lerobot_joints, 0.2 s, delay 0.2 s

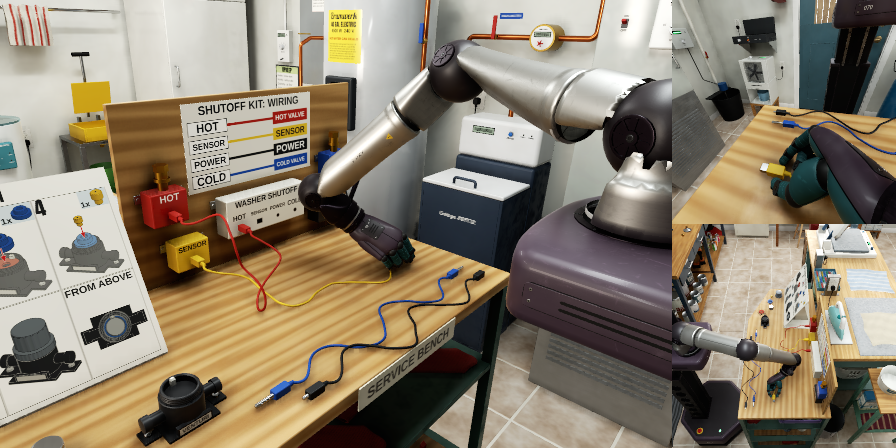R joints 21 84 34 64 117 -97 42, 506 -164 16, -1 -64 -77, -100 0 1, 10, tips 15 29 124, 15 65 126, 6 43 74, -10 40 66, -21 39 60. Torso joints 823. Base. Camera -41 624 467, 64 -68 -37, -72 -69 2
{"j1.pos": 20.5, "j2.pos": 83.6, "j3.pos": 34.2, "j4.pos": 63.9, "j5.pos": 116.5, "j6.pos": -97.4, "j7.pos": 42.1, "grip.pos": 11, "thumb_x.pos": 15.3, "thumb_y.pos": 28.9, "thumb_z.pos": 124.4, "index_x.pos": 15.4, "index_y.pos": 64.9, "index_z.pos": 125.5, "middle_x.pos": 6.2, "middle_y.pos": 43.2, "middle_z.pos": 74.1, "ring_x.pos": -10.0, "ring_y.pos": 40.4, "ring_z.pos": 66.2, "little_x.pos": -21.3, "little_y.pos": 38.9, "little_z.pos": 59.5, "t1.pos": 823.0, "forward.pos": 0.0, "left.pos": 0.0, "turn_left.pos": 0.0}

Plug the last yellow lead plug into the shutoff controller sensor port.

{"j1.pos": 20.4, "j2.pos": 84.0, "j3.pos": 34.0, "j4.pos": 63.5, "j5.pos": 116.4, "j6.pos": -97.2, "j7.pos": 42.0, "grip.pos": 0, "thumb_x.pos": 14.3, "thumb_y.pos": 34.0, "thumb_z.pos": 124.3, "index_x.pos": 15.4, "index_y.pos": 56.6, "index_z.pos": 125.6, "middle_x.pos": 6.1, "middle_y.pos": 43.3, "middle_z.pos": 74.3, "ring_x.pos": -10.0, "ring_y.pos": 40.4, "ring_z.pos": 66.2, "little_x.pos": -21.0, "little_y.pos": 38.8, "little_z.pos": 59.6, "t1.pos": 822.9, "forward.pos": 0.2, "left.pos": 0.1, "turn_left.pos": 0.0}
